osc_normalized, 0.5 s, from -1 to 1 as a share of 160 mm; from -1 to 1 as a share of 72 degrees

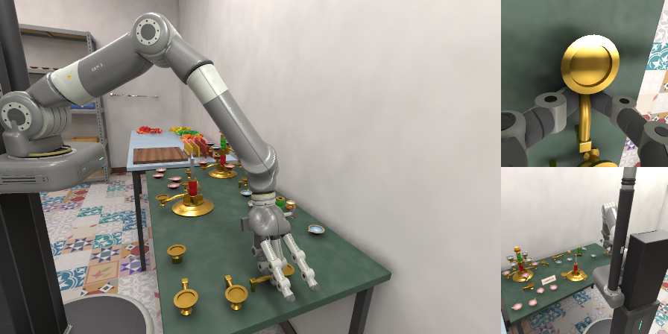R 658 -280 32, 8 -28 -96, 27 -92 30, 9, tips 0 -17 176, 30 125 157, 0 15 179, -30 121 160. Base. Camera 493 -761 455, 20 94 -28, 98 -19 5

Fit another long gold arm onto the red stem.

[-0.003, -0.001, 0.059, 0.000, 0.000, 0.000, 1.00, 0.000, 0.157, -0.083, 0.000, -0.062, 0.051, 0.000, -0.213, -0.133, 0.000, -0.078, 0.065, 0.000, 0.000, 0.000]
